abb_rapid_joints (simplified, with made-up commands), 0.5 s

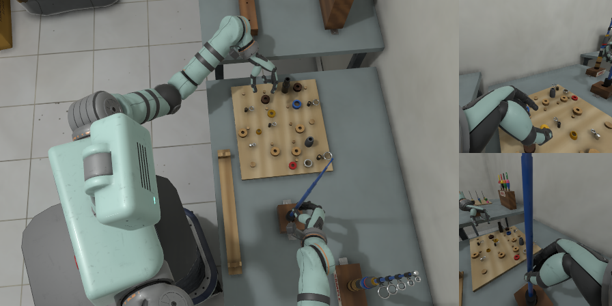R joints 66 71 -65 116 88 -34 69, 489 -101 164, -26 63 -73, 96 27 -10, 5, tips 12 30 105, 18 48 106, 3 47 106. L joints 42 23 27 77 106 -125 31, 556 282 124, -28 -61 -74, -91 41 1, 26, tips 13 -13 104, 13 -66 106, 5 -37 62. Torso joints 179. Base. Camera 225 -274 1305, 12 32 -94, 93 -37 0
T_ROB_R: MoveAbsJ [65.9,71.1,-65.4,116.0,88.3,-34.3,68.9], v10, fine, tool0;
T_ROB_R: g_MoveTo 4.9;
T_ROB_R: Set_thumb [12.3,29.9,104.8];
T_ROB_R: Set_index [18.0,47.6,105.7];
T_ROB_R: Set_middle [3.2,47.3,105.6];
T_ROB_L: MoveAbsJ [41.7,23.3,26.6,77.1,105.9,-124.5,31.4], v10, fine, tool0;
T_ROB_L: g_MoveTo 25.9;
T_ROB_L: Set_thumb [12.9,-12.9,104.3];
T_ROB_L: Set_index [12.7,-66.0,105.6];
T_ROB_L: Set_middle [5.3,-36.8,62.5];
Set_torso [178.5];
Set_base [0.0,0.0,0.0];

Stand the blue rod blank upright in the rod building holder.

T_ROB_R: MoveAbsJ [66.2,70.6,-65.5,114.6,89.7,-34.3,67.2], v20, fine, tool0;
T_ROB_R: g_MoveTo 0.0;
T_ROB_R: Set_thumb [14.1,36.1,103.0];
T_ROB_R: Set_index [17.1,43.3,104.4];
T_ROB_R: Set_middle [3.2,46.2,105.1];
T_ROB_L: g_MoveTo 26.2;
T_ROB_L: Set_thumb [13.0,-12.7,104.3];
T_ROB_L: Set_index [13.3,-66.4,104.9];
T_ROB_L: Set_middle [5.3,-37.1,62.2];
